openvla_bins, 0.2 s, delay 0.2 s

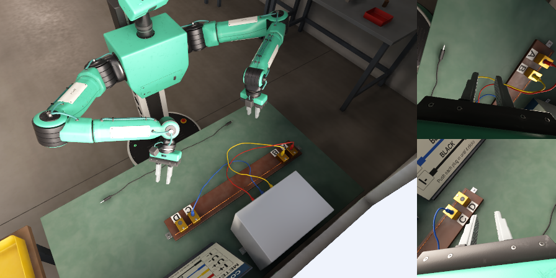R -175 157 997, -14 95 28, -98 -18 11, 31. L 208 -118 1200, 11 63 77, 79 41 -46, 31. Base. Camera 1088, 1 -56 -83

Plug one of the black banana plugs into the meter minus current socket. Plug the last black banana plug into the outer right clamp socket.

89 130 136 127 142 147 71 103 126 138 149 144 127 71 128 128 128
